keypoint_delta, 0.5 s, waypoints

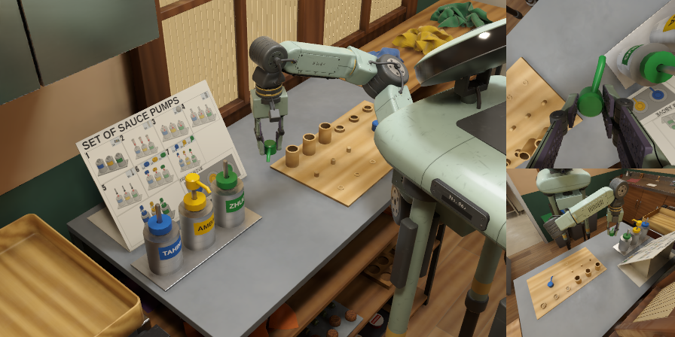R 21 838 1224, 1 100 0, -99 1 -15, 32. Base. Camera 1042, -2 60 80, 100 3 0

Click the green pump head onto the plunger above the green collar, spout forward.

R416479458476500525521499476 B500500500
